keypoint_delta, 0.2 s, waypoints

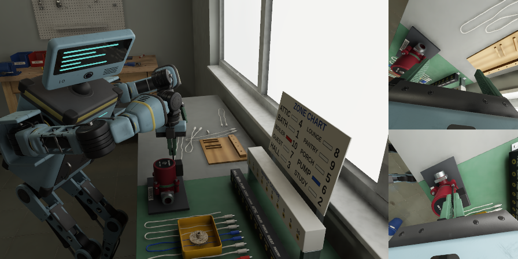R -104 568 1092, 0 100 0, 100 0 -1, 4. L -103 538 1296, 24 94 -25, 71 0 70, 110. Base. Camera 737, -1 40 92, 100 4 0

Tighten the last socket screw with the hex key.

R503500501506499489492499509 L500500500 B500500500
